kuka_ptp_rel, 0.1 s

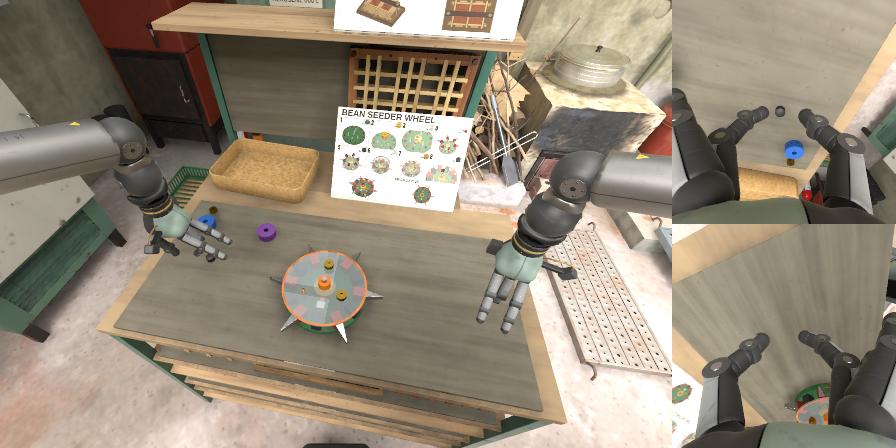R joints 107 59 -126 107 -67 2 -18, 477 -357 141, -1 0 -100, -90 43 1, 34, tips 0 -27 145, 23 102 129, 0 25 147, -23 101 131. L joints 99 48 -117 83 -70 8 35, 572 369 143, 0 0 -100, 1 100 0, 34, tips 0 27 145, 23 -102 129, 0 -26 147, -23 -102 129. Torso joints 837. Base. Head 0 48. Camera 134 0 732, 67 0 -75, 0 -100 0

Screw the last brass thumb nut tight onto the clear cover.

R: PTP_REL {A1 0.07, A2 0.02, A3 0.03, A4 0.07, A5 -0.08, A6 0.02, A7 0.05}
R: GRIP(33.8)
L: PTP_REL {A1 -0.39, A2 0.51, A3 -0.30, A4 -4.05, A5 0.05, A6 1.13, A7 1.77}
L: GRIP(34.1)
